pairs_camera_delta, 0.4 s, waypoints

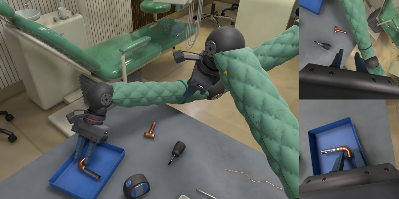R -216 187 808, -30 95 11, -86 -31 39, 30. L 120 -34 758, -25 43 86, 32 -81 50, 36. Camera 663, -2 -79 -61

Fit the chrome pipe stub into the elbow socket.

R: position x=+12 y=-84 z=-38 | L: position x=+0 y=+0 z=+0
